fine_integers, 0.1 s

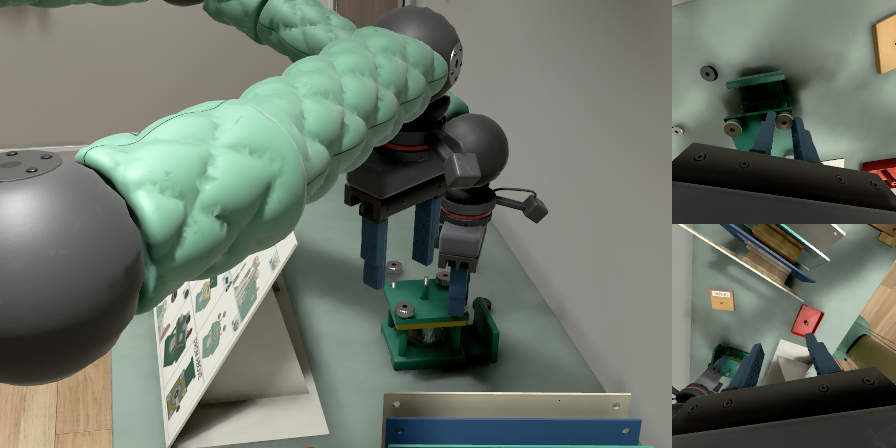R 789 -112 312, 0 0 -100, -77 -64 0, 58. L 911 166 97, 0 0 -100, -30 -95 1, 23. Camera 646 -1041 845, 8 88 -46, 100 -7 2
78909,-11169,31197,-28469,13276,69,5847,91054,16565,9665,30992,-4838,-48,2350

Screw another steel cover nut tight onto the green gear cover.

78891,-11163,31210,-28478,13273,58,5847,91063,16608,9692,31001,-4979,64,3350
